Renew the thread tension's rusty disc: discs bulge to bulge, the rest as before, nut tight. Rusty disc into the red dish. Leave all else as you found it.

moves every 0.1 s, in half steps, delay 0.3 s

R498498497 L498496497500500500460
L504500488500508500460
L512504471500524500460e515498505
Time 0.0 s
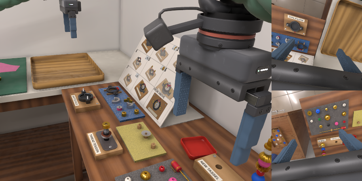C525 R527547315500600500456500590110e541510190 L437548473500600500455500590110e321538451

R501498497 L524508449500544500500e520496506
L536514427500564500460e525486505
L544518410500580500470e529476505
L545520404500586500500e534470504
L547522400500588500500e538464504
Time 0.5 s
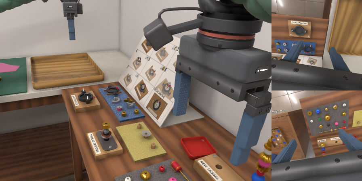C525 R527547315500600500456500590110e541510190 L441550466500600500478500598060e322538452

L547522403499586498500e543464503
L547522403499586498500e550464503
L546522401500588500500e554460503
L547520403500588500500e560458501
L547520403498586501500e568460502
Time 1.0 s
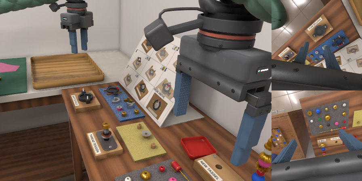C525 R527547315500600500455500590110e541510190 L453556441500600500555500584040e330531453

L547522403499586498500e574464500
L549522402499588498500e580462498
L547522403499588498500e583462496
L549520402500588500500e590468496
L547520403500586500500e593468492
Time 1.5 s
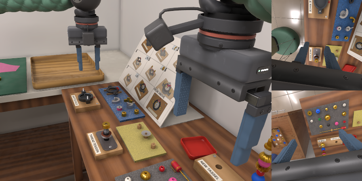C525 R527547315500600500456500590110e541510191 L466563415500600500598500518040e345520453

L545522407500582500500e593474490
L536516427499566498500e580486491
L525510446497548499500e561492494
L512504471499528498500
L503500486
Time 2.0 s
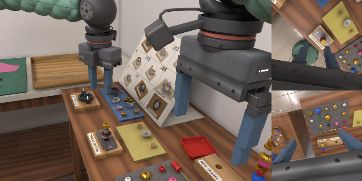C525 R527547315500600500455500590110e541510191 L479570390500600501582501443040e366511451

hold
hold
hold
hold
hold
L500494496
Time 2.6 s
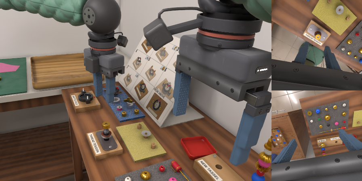C525 R527547315500600500455500590110e541510191 L481571385500600500571500430040e373510450

hold
hold
hold
L498514497500522500500
L500536496500546500500e519524507
L501562494500574500500e525534510
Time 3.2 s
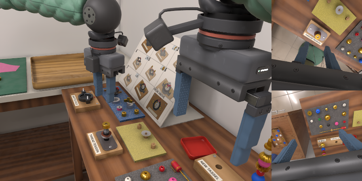C525 R527547315500600500456500590110e541510191 L482571385500600500571500430040e373510450

L503576493500590500494e529542512
L501568494500578500500e526542511
L500550496500560500500e522530508
L500534496500546500500
L500524496500534500500
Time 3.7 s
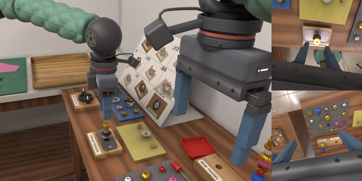C525 R527547315500600500456500590110e541510191 L482585384500600500522500402038e376516452

L499514498500520500500
L499502498
hold
hold
L499496498502500499466
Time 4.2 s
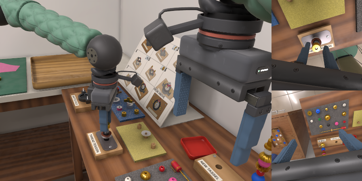C525 R527547315500600500456500590110e541510191 L482593384500600500489500401034e378522454

hold
L499496498500500500500
hold
L500496496500492500500
L500496496500456500500e509492496
L500496496500414500500
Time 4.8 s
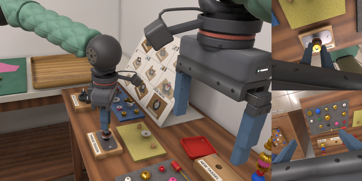C525 R527547315500600500456500590110e541510191 L482593384500600500489500401021e378522454

L500496496500394500500e508486495
L498496497500388500500
L498496497500390500500e508484495
L498496497500388500500e510482493
L498496497500390500500e509480492
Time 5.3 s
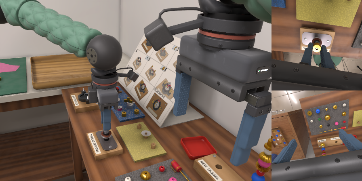C525 R527547315500600500456500590110e541510191 L482593384500600500540500408021e378520453

L498496497500388500500
L498496497500390500500e509480492
L498496497500388500500
L498496497500390500500e511478491
L496496498500390500500
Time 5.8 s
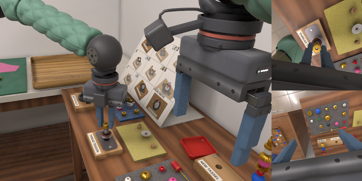C525 R527547315500600500456500590110e541510191 L482593384500600500599500485021e378515452

L496496498500390500500e511480491
L495496496500386500500
L495496496500388500500e513474487
L495496496500386500500
L495496496499386503500e515474486
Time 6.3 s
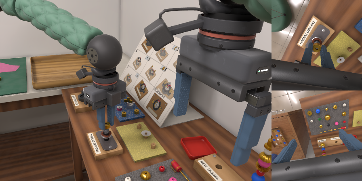C525 R527547315500600500456500590110e541510191 L482593384500600500563500577021e378509450

L495496496498382501500e514468481
L495496496498382501500
L494496494498384501500e515470483
L494496494498386501500e516466480
L496496493498384501500e516466477
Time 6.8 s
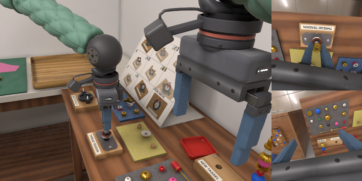C525 R527547315500600500456500590110e541510191 L483593384500600500475500597021e378502446

L496496493498384501500e518466476
L496496493498390501500e517486489
L496496493498398501500e513530516
L497496495498414501500e508566535
L497496495498442501500e509564532
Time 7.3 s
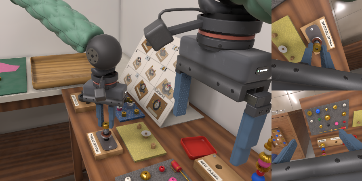C525 R527547315500600500455500590110e541510191 L482593384501600500401501513021e378492441

L497496495500464500510e510546522
L497496495500484500507
hold
hold
L501498497500516500500
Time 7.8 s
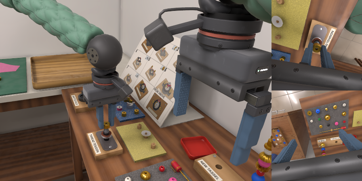C525 R527547315500600500456500590110e541510191 L482593384500600500414500449026e378502446

L501498497500560500500
L499498498500598500500e510528512
L499498498500612500500
L499496498500614500500e511526510
L499496498500614500500
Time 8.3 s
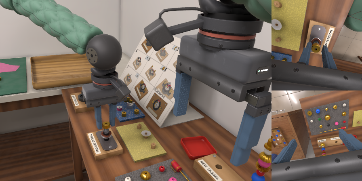C525 R527547315500600500456500590110e541510191 L482593384500600500410500457028e378505448

L499496498500610500500e512522507
L498498497500612500500
L501496497500610500500e512520507
L499498498500610500500
L499496498500612500500e512518504
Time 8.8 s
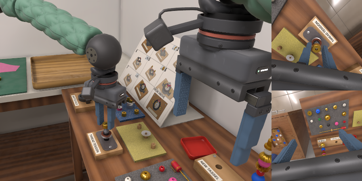C525 R527547315500600500456500590110e541510191 L482593384500600500422500563028e378512451

L498498497500608500500
L500496496502608499500e515520505
L499498498502608499500
L499496498500610500500e512518504
L499498498501608502500
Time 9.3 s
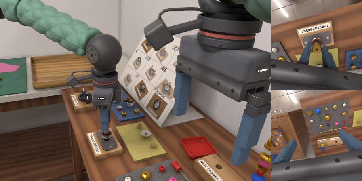C525 R527547315500600500455500590110e541510191 L482593384500600499514501599028e378517452

L501496497502610499500e513512501
L498498497500608500500
L498496497500610500500e509516503
L499496498500610500500
L499498498500610500500e511514502
